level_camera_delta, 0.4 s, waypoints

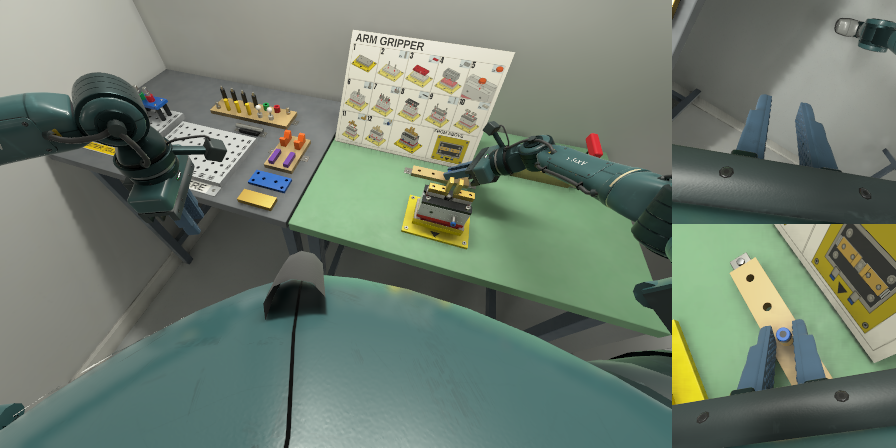R 323 529 547, -55 71 45, 63 0 77, 17. L -249 378 272, 0 100 0, 11 0 -99, 24. Base. Head -6 55. Camera 559, 0 82 57, 100 0 0

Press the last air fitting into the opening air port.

R501499501500500500483 E500500
